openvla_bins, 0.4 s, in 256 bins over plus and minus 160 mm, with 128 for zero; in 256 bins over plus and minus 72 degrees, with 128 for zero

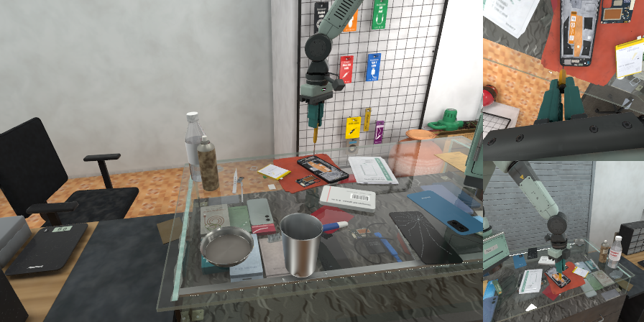R 230 -120 921, 6 89 45, -79 32 -52, 10. Camera 441, -7 -89 -44

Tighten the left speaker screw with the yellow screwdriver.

128 128 127 125 76 103 18
